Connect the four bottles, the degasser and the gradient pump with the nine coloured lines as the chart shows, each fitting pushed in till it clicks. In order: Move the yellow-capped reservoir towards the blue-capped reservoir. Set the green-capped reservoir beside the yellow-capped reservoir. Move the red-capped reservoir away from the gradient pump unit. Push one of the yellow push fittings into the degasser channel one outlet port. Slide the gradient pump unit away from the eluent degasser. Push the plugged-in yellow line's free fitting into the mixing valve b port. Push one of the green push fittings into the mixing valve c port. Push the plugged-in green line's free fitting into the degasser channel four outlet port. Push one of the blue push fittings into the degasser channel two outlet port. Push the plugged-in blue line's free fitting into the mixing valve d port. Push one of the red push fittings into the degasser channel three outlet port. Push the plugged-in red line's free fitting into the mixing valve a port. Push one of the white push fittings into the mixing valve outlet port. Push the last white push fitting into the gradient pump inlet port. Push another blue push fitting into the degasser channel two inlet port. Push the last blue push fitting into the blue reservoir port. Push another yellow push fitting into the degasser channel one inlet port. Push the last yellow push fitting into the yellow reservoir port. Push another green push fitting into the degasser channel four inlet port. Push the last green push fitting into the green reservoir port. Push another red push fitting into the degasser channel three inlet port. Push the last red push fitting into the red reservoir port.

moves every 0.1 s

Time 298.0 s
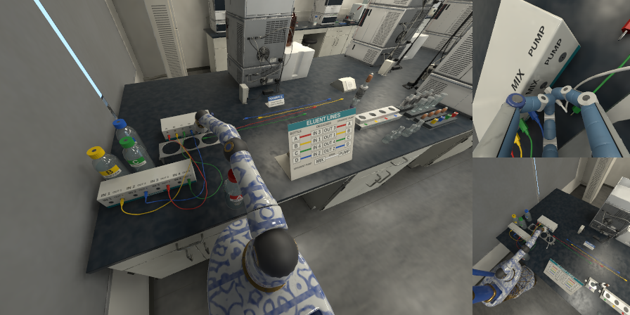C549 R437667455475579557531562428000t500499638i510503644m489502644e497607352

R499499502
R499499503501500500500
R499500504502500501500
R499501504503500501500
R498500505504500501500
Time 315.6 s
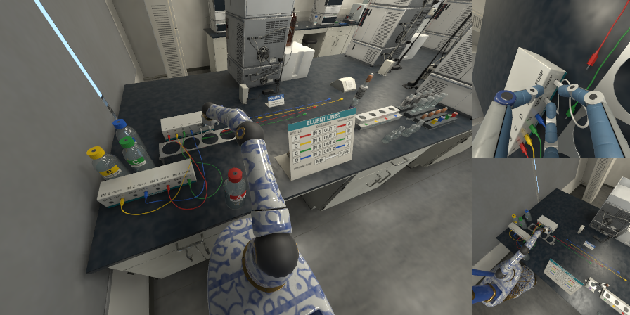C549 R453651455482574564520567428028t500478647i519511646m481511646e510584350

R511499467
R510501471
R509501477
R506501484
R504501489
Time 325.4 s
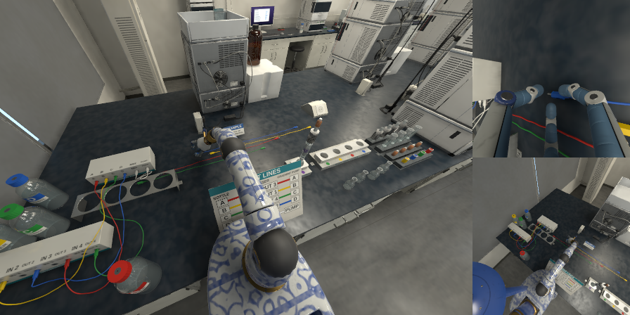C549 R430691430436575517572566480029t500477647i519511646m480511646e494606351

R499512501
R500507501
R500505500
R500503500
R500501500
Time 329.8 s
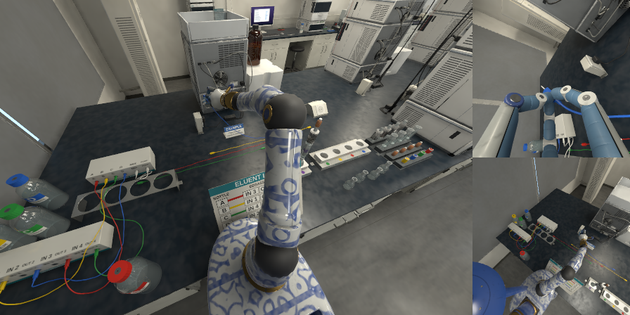C549 R460599442433527569507595470001t500496639i510502643m489502643e525552328

R525433508505513516500
R525433508506512515500
R525432508507512516500
R526432508508512515500
R526432509510512515500
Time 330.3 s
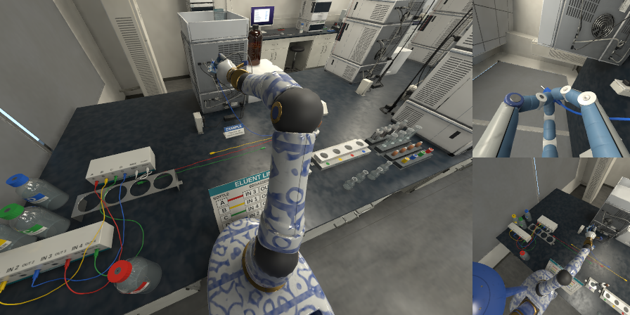C549 R472566447445504583477595481001t500496639i510502643m489502643e527544318

R525434508511511513500
R523436507511510512500
R522439507512509510500
R520443507513508508500
R518447506513508507500
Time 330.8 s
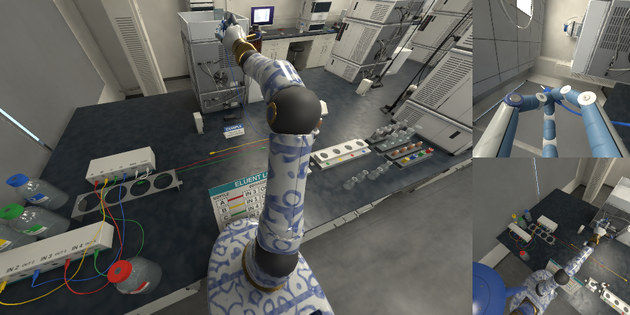C549 R486530451463474589456590508001t500496639i510502643m489502643e524542315

R516450505513508506500e496504506
R515452504513507505500
R515456503513507504500
R512459502512506503500
R510460500510504503500
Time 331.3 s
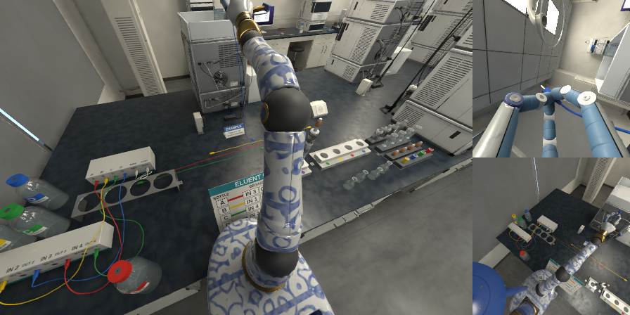C549 R494505453475453585452582531001t500496639i510502643m489502643e522545319

R510461496509503503500
R510461492509502503500
R509467487507502502500
R509475484505501501500
R509485479
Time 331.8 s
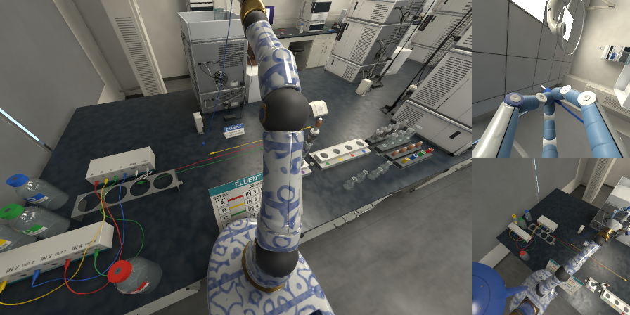C549 R499488447479443579450576542001t500496639i510502643m489502643e522545320

R509493475
R510497470499500500500
R511498467
R512498465498499499500
R513498464497499499500
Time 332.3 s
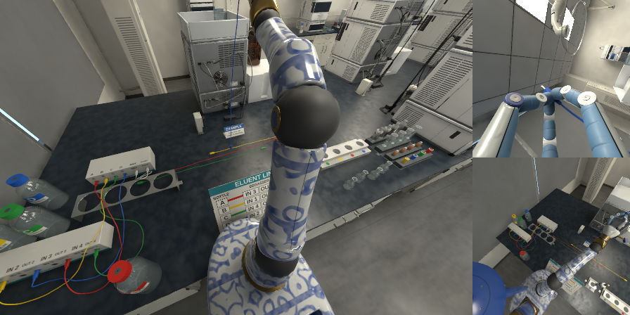C549 R505487430479444580450577540001t500496639i510502643m489502643e523536301

R512498465497498499500
R511499467496498499500
R510499472496499499500
R509500475496499499500
R508504479495499498500
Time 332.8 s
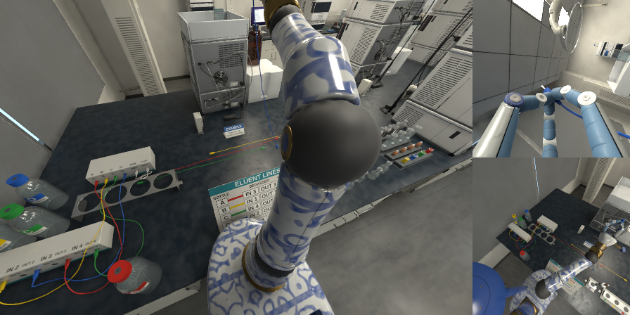C549 R510486415476449583450579535001t500496639i510502643m489502643e523531283

R507510483494499498500
R506517485493499498500
R505524487492499497500
R504527490492499497500
R502529493491499497500
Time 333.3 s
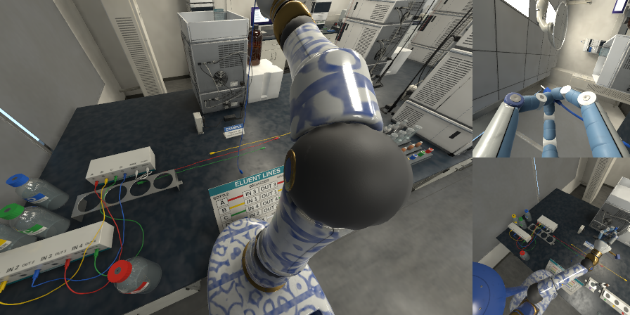C549 R513498407473462588454586523001t500496639i510502643m489502643e521530272

R501532496490500497500
R501532497489500497500
R501529499490500497500e495500493
R500523500492500497500
R500513500495500498500
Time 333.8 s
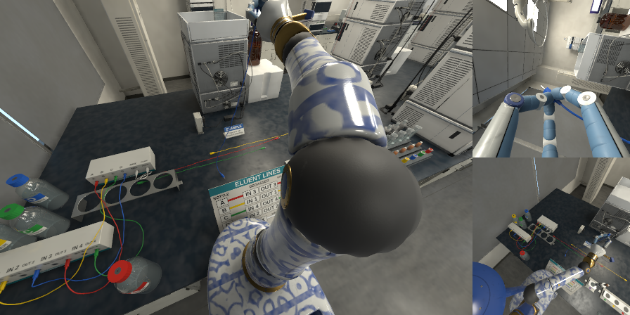C549 R514513406471478593458590509001t500496639i510502643m489502643e520530267

R500505500
hold
hold
hold
hold
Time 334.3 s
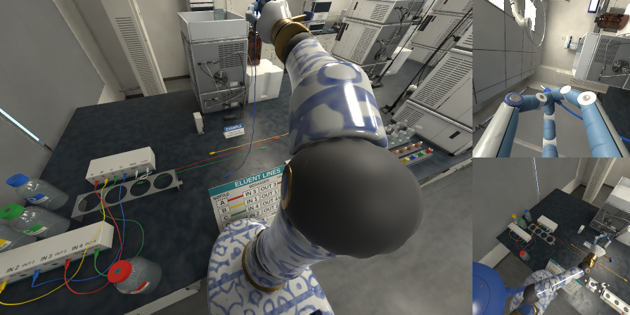C549 R514514406471479593458591508001t500496639i510502643m489502643e520530267

hold
hold
hold
hold
hold
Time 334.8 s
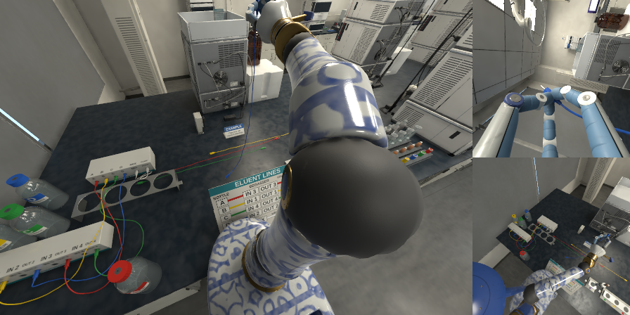C549 R514514406471479593458591508001t500496639i510502643m489502643e520530267

hold
hold
hold
hold
hold
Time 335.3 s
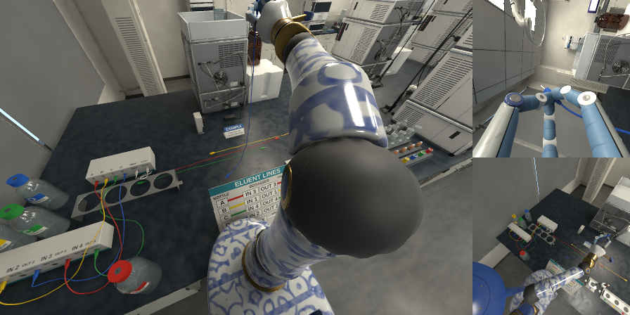C549 R514514406471479593458591508001t500496639i510502643m489502643e520530267

B496501500
B486503500
R500499498 B473506500
B461508499
B452510499
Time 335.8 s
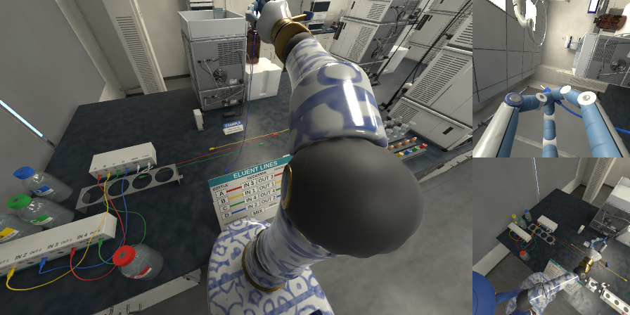C549 R514514406471479593458591508001t500496639i510502643m489502643e519530269

B445512499
B444513499
B446512499
B452510499
B461508499
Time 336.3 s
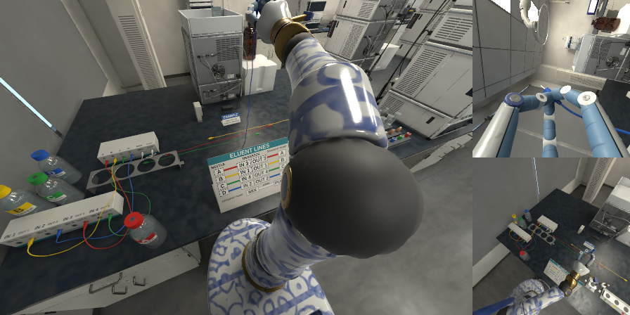C549 R514514406471479593458591508001t500496639i510502643m489502643e519530269

B474506500
B488503500
B497503500
B500506500
B500510500
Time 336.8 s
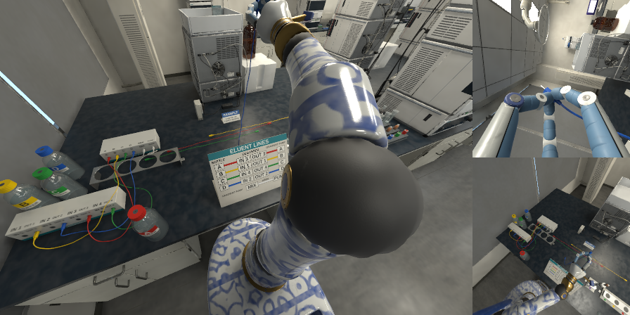C549 R514514406471479593458591507001t500496639i510502643m489502643e520530267

B501515500
B502520500
B502525500
B501529500
B501533500
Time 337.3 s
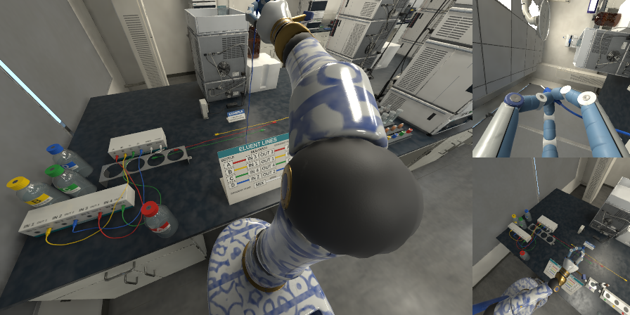C549 R514514406471479593458591508001t500496639i510502643m489502643e521530268

B502537500
B502541499
B502544499
B502547500
B502549500
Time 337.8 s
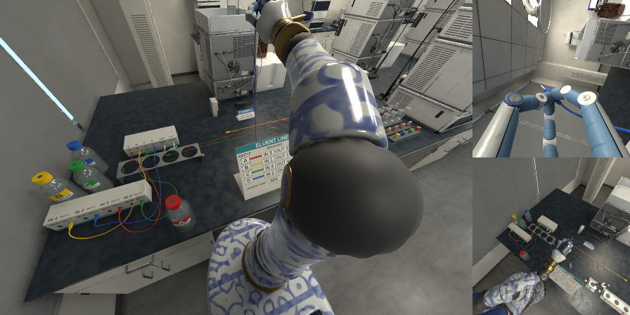C549 R514514406471479593458591508001t500496639i510502643m489502643e522530268

B502552500
B502554499
B503556499
B503556500
B502557500
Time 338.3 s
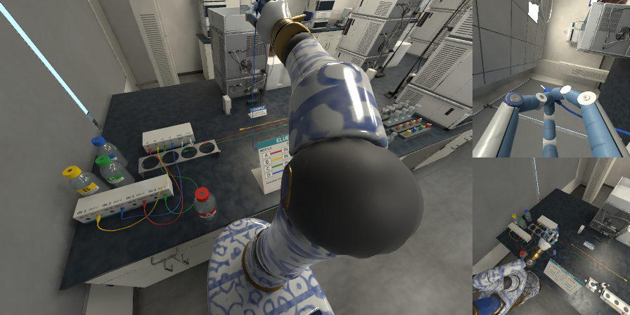C549 R514514406471479593458591507001t500496639i510502643m489502643e522530268

B502557500
B502557499
B503556499
B503556500
B502554500
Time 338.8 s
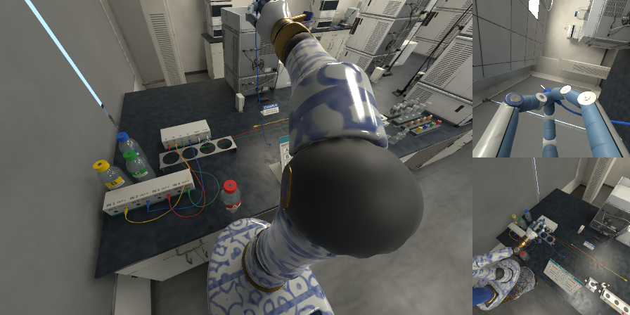C549 R514514406471479593458591508001t500496639i510502643m489502643e522530268

B502552500
B502551500
B502548499
B502545499
B502542500
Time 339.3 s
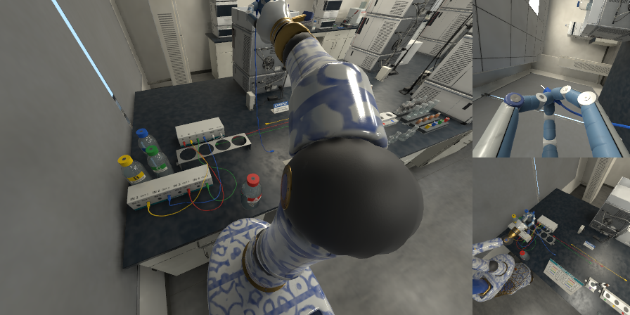C549 R514514406471479593458591508001t500496639i510502643m489502643e522530268

B502538500
B501534500
B501531500
B501527500
B501522500
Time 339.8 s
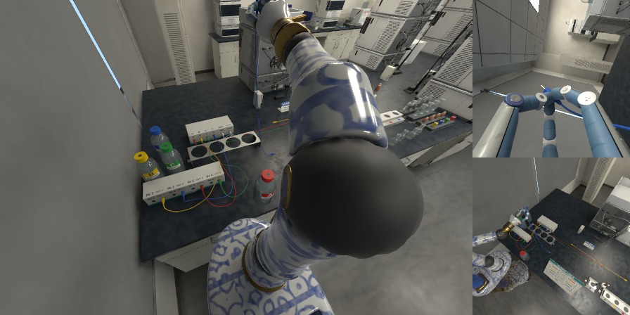C549 R514514406471479593458591508001t500496639i510502643m489502643e521530267

B501517500
B501512500
B500507500
hold
hold
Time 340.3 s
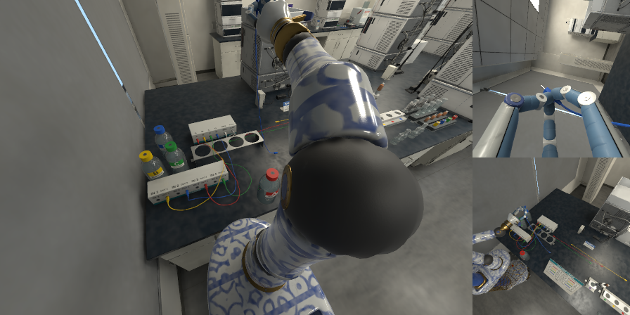C549 R514514406471479593458591508001t500496639i510502643m489502643e520530267

hold
hold
hold
hold
hold
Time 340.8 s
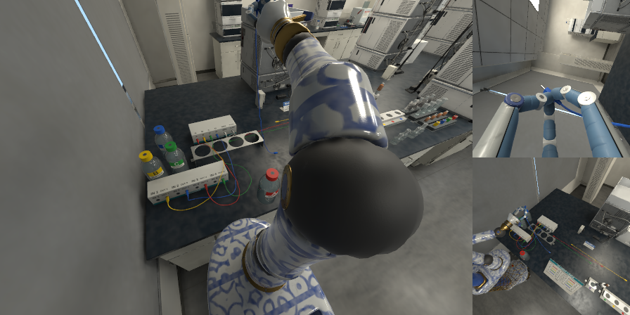C549 R514514406471479593458591508001t500496639i510502643m489502643e520530267

hold
hold
R499501499
R494508496
R488516491499500499500
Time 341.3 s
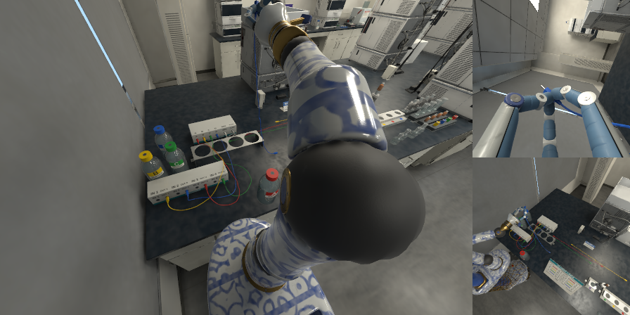C549 R512516405471479593458591507001t500496639i510502643m489502643e519531266

R480527485496500497500
R473534481493500495500
R468540477490501493500
R466544475487501491500
R464545473485500489500
